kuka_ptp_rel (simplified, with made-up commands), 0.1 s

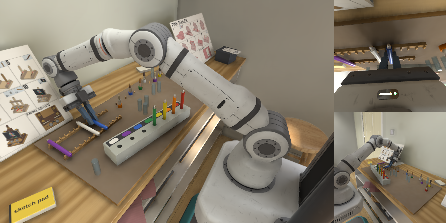R joints -11 54 60 8 100 12, 616 142 33, -58 2 -82, -2 -100 0, 11. Torso joints 345. Base. Camera 111 499 502, 38 -71 -59, -86 -50 5

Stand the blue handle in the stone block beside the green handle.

PTP_REL {A1 -0.06, A2 -1.66, A3 0.79, A4 -0.13, A5 -0.16, A6 0.72}
GRIP(8.3)
